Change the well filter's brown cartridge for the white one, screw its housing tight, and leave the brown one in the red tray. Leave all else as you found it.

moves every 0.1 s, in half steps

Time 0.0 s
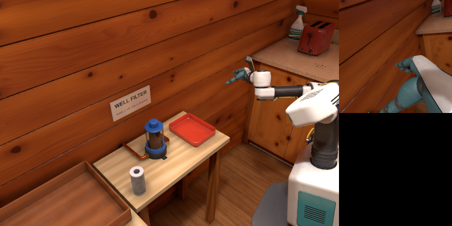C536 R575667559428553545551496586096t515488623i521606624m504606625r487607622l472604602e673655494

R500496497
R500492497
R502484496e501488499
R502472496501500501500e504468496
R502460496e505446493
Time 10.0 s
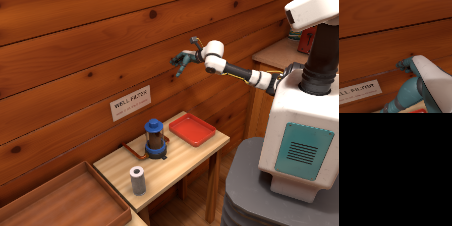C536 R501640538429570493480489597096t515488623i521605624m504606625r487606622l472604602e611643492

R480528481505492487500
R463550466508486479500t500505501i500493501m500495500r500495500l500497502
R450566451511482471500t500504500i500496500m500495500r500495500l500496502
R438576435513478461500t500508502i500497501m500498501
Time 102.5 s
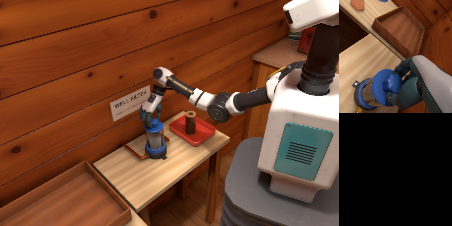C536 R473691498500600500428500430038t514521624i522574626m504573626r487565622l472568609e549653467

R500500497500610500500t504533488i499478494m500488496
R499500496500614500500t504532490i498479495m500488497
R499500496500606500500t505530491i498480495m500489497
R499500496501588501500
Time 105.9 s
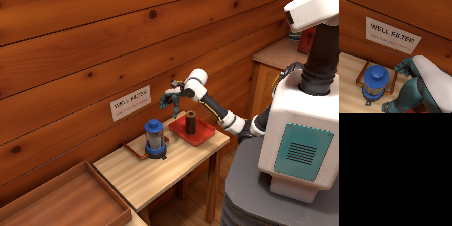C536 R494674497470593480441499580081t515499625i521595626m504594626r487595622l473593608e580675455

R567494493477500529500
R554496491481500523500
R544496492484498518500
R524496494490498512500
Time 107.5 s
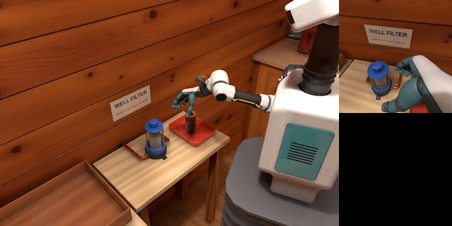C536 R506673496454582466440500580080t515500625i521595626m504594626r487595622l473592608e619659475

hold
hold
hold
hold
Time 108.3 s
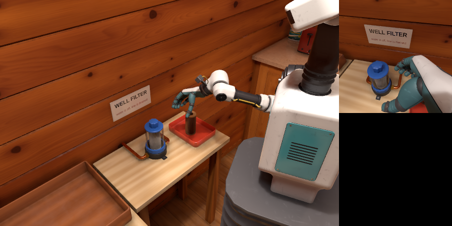C536 R506673496454582466440500580080t515500625i521595626m504594626r487595622l473592608e619659475

done
